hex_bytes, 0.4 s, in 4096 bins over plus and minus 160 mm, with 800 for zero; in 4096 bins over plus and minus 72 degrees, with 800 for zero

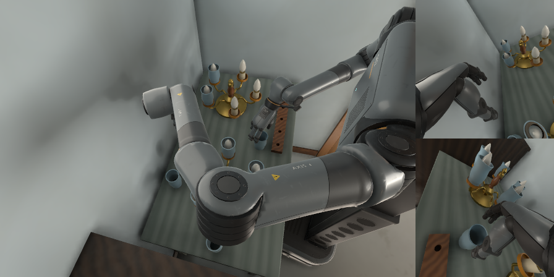R 163 901 557, 0 100 1, -75 1 -67, 77, tips 17 0 124, 28 93 125, 6 93 125, -13 40 66. L -169 654 496, 0 100 0, 19 0 -98, 76, tips 16 0 124, 28 -93 125, 6 -93 125, -13 -40 67. Base. Camera 1018, -7 86 51, 100 8 0

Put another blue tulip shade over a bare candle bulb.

8067F18F880080080032580080080080080080080080080080080080080080080080080080035A800800800800800800800800800800800800800800800
